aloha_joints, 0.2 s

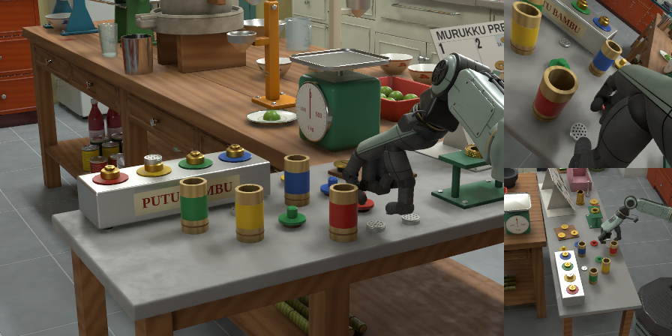R joints 45 -1 100 25 -71 -33, 472 -243 32, 2 10 -99, 98 -20 0, 29, tips 22 23 129, 22 90 131, 8 52 89, -13 49 80. Torso joints 735. Camera -219 866 520, 62 -72 -30, -76 -65 -2
[0.781, -0.025, 1.754, 0.435, -1.239, -0.581, 0.25, 0.022, 0.023, 0.129, 0.022, 0.090, 0.131, 0.008, 0.052, 0.089, -0.013, 0.049, 0.080, 0.735]

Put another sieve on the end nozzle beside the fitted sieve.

[0.781, -0.025, 1.710, 0.441, -1.199, -0.600, 0.22, 0.022, 0.027, 0.129, 0.022, 0.086, 0.131, 0.008, 0.052, 0.089, -0.013, 0.049, 0.080, 0.735]
